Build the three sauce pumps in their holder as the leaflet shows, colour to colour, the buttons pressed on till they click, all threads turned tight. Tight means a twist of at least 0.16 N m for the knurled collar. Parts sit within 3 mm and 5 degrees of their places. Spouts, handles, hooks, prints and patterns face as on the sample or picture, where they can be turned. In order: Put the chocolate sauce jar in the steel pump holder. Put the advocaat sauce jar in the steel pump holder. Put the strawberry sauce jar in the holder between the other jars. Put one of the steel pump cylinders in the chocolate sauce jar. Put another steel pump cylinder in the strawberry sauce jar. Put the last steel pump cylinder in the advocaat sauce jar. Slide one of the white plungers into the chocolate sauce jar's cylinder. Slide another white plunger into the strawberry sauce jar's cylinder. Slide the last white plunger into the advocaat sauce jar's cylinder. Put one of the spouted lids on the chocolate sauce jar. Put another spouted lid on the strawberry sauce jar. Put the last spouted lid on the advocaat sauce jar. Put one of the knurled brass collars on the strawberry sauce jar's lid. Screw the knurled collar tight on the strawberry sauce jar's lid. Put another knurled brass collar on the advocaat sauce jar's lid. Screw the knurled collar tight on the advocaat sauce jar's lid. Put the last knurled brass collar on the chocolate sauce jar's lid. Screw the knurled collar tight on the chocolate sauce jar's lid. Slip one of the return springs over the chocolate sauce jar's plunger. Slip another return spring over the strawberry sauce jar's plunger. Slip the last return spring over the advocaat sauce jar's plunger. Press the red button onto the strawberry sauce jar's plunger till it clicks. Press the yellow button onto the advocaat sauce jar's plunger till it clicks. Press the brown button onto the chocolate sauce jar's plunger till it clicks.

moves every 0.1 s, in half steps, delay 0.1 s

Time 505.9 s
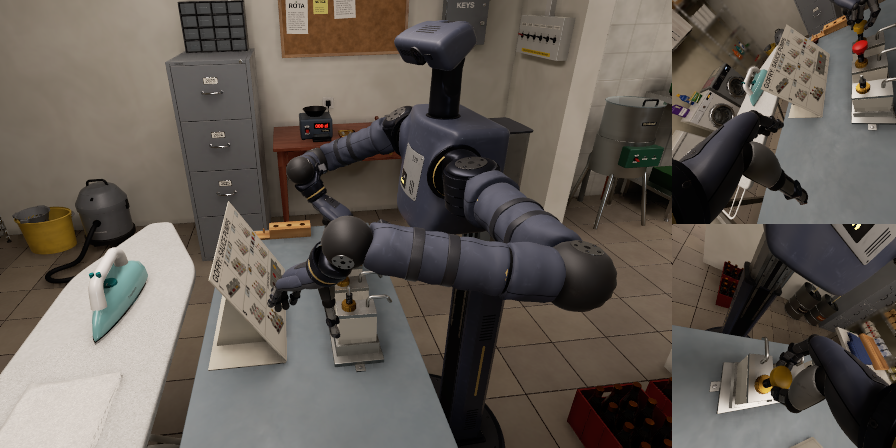C527 R498653517499600499592501462028t515525624i524567625m508568624r490543556l478542551e479625599 L487626403500600500571500429096t515512623i521394624m504394625r487393622l472396602e579588374

R497512503
R497504503
R498500501500500500500
R498500501
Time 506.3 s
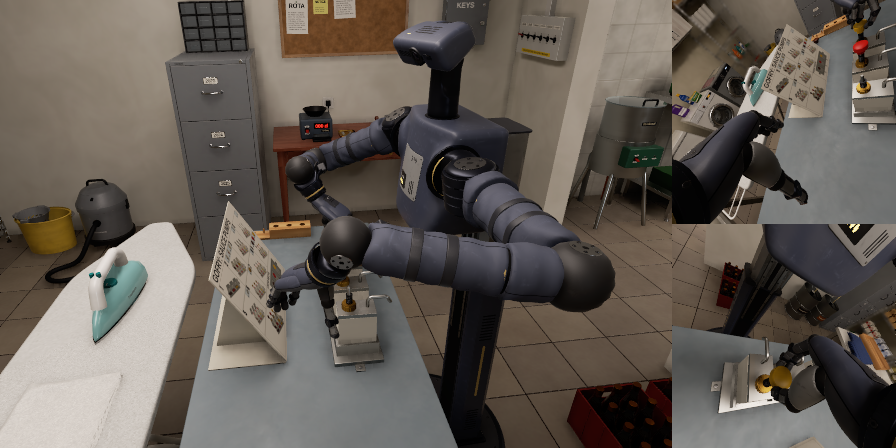C527 R498652517499600499592500462028t515525624i524567625m508568625r490543556l478542551e479624599 L487626403500600500571500429096t515512623i521394624m504394625r487393622l472396602e579588374

hold
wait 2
Rt504537485i497481494m498482493
Rt501513497i499493498m499494498
Rt500499500i500501500m500501500
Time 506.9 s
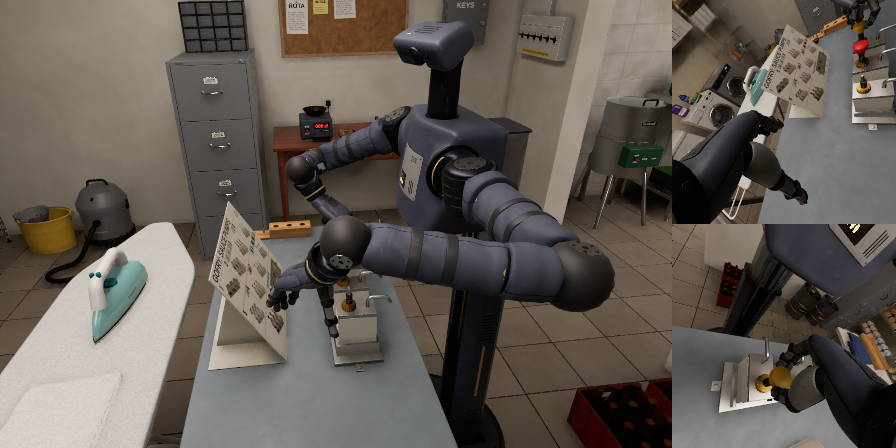C527 R498652517499600499592500462029t515525624i524567625m507569625r490543556l478542551e479624599 L487626403500600500571500429096t515512623i521394624m504394625r487393622l472396602e579588374

Rt500498500i500502500m501502500
Rt500497500i500503500m501503500
Rt500497500i499504500m501504500
Rt500492500i499509500m500509500r500500503l500498504
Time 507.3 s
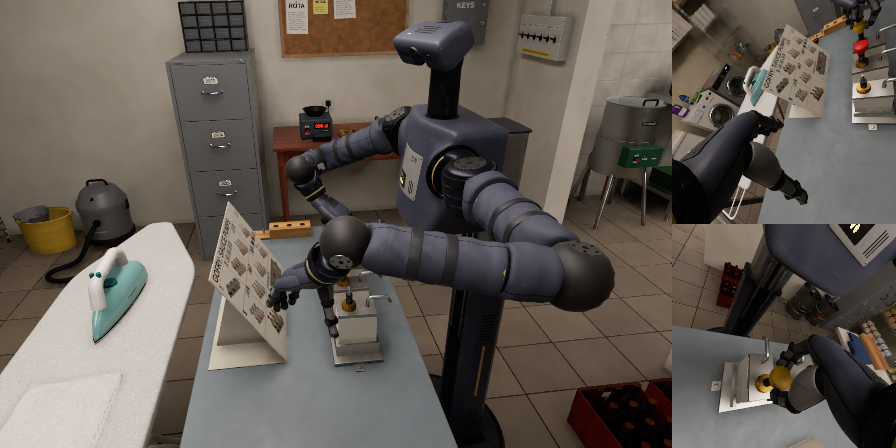C527 R498652517499600499592501462035t515521624i525570625m508572625r490543556l478542551e479624599 L487626403500600500571500429096t515512623i521394624m504394625r487393622l472396602e579588374

Rt500495500i499506500m499506500r500499503l500499503
Rm498502500r500498507l500498506
Rt501501500r500499503
Rr500500502l500500503
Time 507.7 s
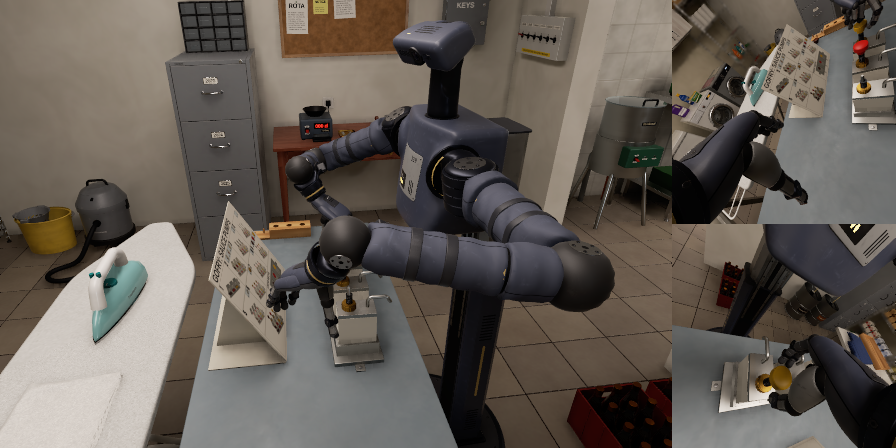C527 R498652517499600499592501462047t514516624i524577625m507578625r490541561l478539556e479624599 L487626403500600500571500429096t515512623i521394624m504394625r487393622l472396602e579588374

Rr500500502l501500502
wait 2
R500492500r500500502l500500501
R500482500
R495462507500506500500
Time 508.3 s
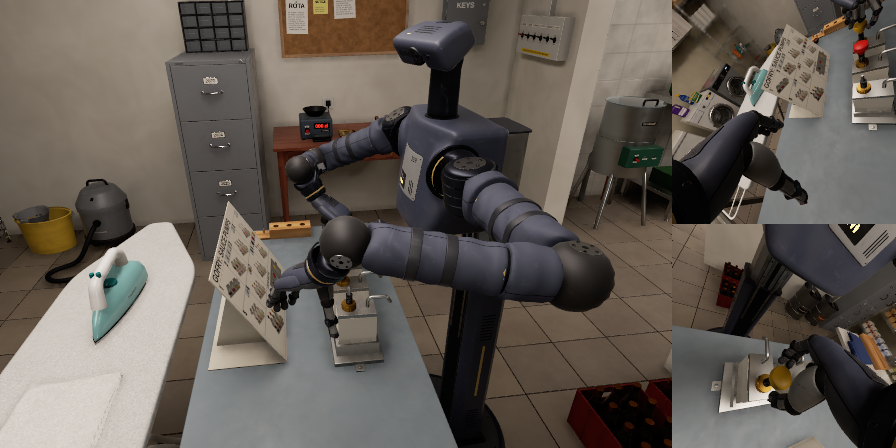C527 R498652517499600499592501461045t515517624i524577625m506577625r490541564l479539559e479624599 L487626403500600500571500429096t515512623i521394624m504394625r487393622l472396602e579588374

R484448518500514500500r500499501
R455456546500526500500
R431474574500538500500e537462591
R418492589500546500500
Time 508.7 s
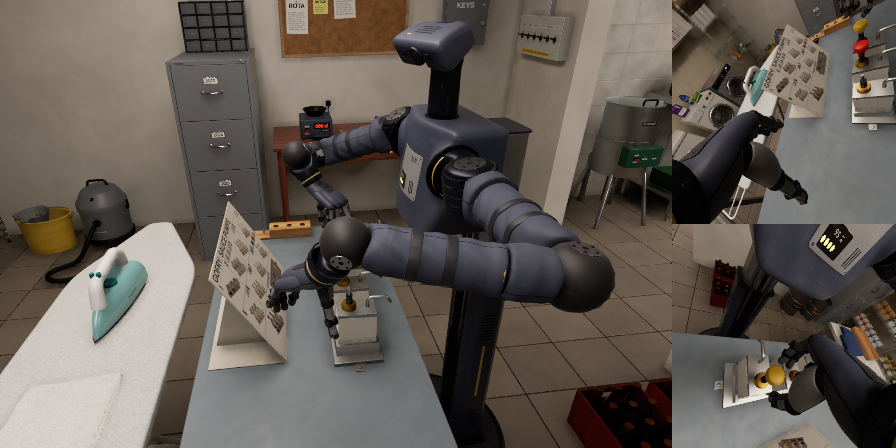C527 R493643522499600499588501452045t515517624i524577625m506577625r490540566l478539560e479619604 L487626402500600500571500429096t515512623i521394624m504394625r487393622l472396602e579588374

R415506592500550500500
R413518590502554499500
R417524588502556499500
R418530586500558500500
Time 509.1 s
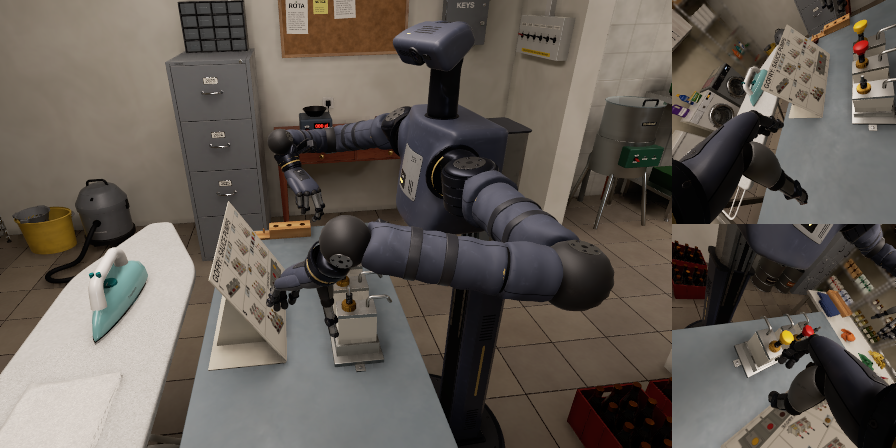C527 R475643541499600499564500423045t515517624i524577625m506577625r490540566l478539560e492613625 L487626403500600500571500429096t515512623i521394624m504394625r487393622l472396602e579588374

R418536586501558502500
R418544586501560502500
R420548582500560500500
R422552581500560500500
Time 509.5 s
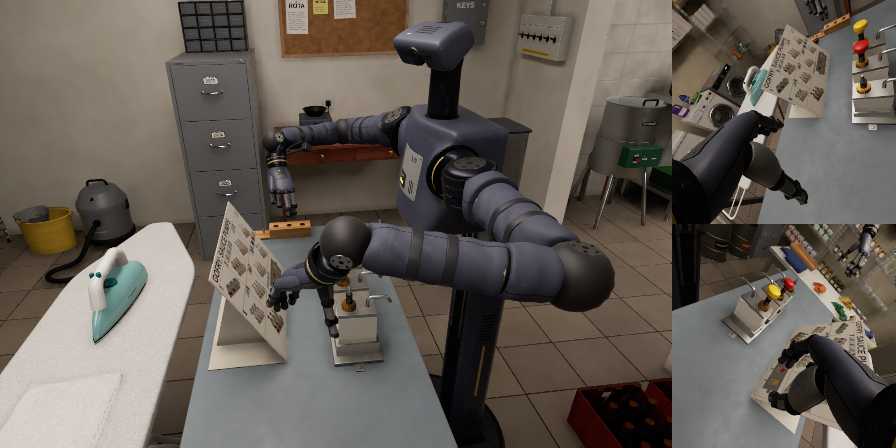C527 R457651560500600500524500403045t515517624i524577625m506577625r490540566l478539560e505609636 L487626403500600500571500429096t515512623i521394624m504394625r487393622l472396602e579588374

R422556578501560502500
R425562576501558502500e515496509
R428568573501556502500
R431574571501554502500
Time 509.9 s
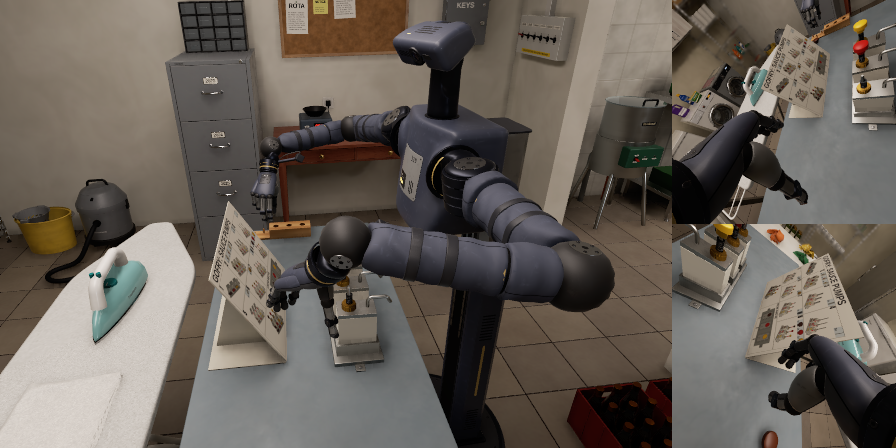C527 R440663578500600500479500402045t515517624i524577625m506577625r490540566l479539560e511607639 L487626403500600500571500429096t515512623i521394624m504394625r487393622l472396602e579588374

R436582564500550500500
R441586558500546500500
R448584550501540502500
R462568533501530502500
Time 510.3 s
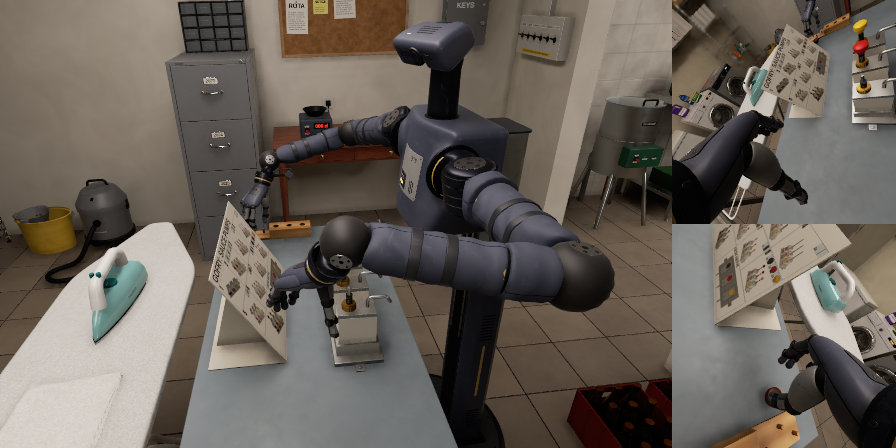C527 R426680593501600500444501417045t515517624i524577625m506577625r490540566l479539560e510612637 L487626403500600500571500429096t515512623i521394624m504394625r487393622l472396602e579588374

R480546516501518502500
R491522505
R497506500500502500500
hold
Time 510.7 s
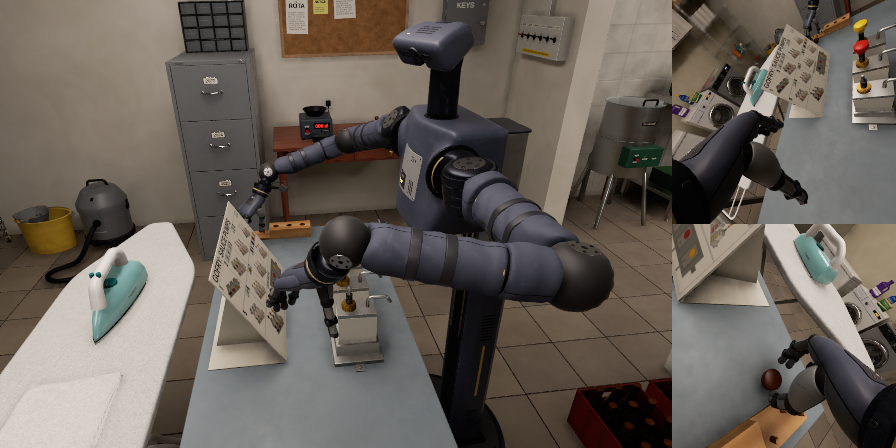C527 R420691599500600501432501427045t515517624i524577625m506577625r490540566l479539560e508617634 L487626403500600500571500429096t515512623i521394624m504394625r487393622l472396602e579588374

hold
hold
R502500499
R502506499t500498500i500502500m500502500
R502516499498500501500
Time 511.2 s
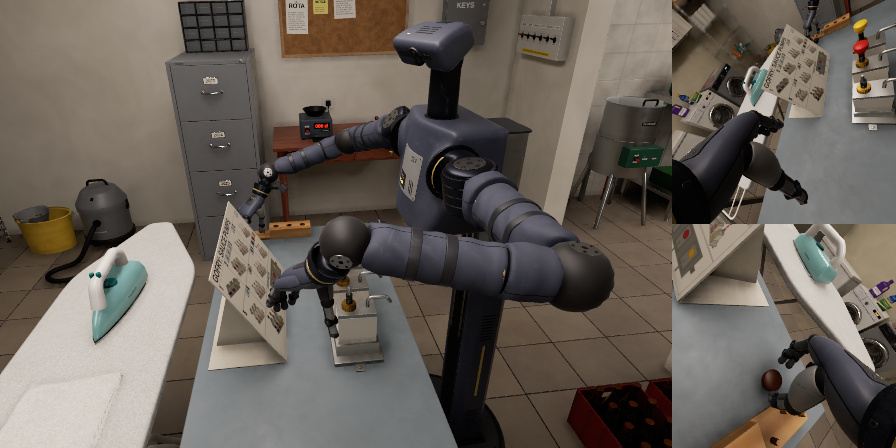C527 R420691599500600501432501427046t515517624i524577625m506577625r490540566l479539560e507617634 L487626403500600500571500429096t515512623i521394624m504394625r487393622l472396602e579588374

R500526497
R500528500
R500522500
R500516500
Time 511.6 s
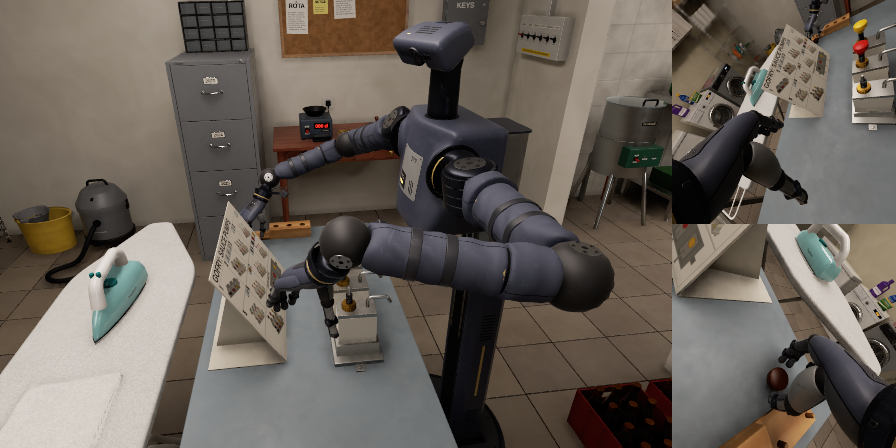C527 R420696599500600500432500427049t515515624i524578625m506579625r490540566l479539560e507620633 L487626403500600500571500429096t515512623i521394624m504394625r487393622l472396602e579588374

R502510499
hold
R500500500
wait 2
Rt500505500i500495500m500495500
hold
